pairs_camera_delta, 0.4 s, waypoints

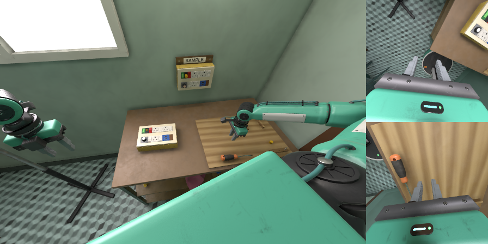R 297 87 732, 0 66 75, -13 -75 65, 24. L -434 101 438, -1 66 75, 92 -30 27, 48. Base. Head -24 49. Camera 713, 0 -66 -75

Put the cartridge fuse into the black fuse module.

R: position x=+146 y=+13 z=-10 rotation rx=-0.1 ry=+0.2 rz=+0.0 | L: position x=+0 y=+0 z=+0 | base forward=+0 left=+0 turn_left=+0.0 | head pan=+0.1 tilt=+0.1
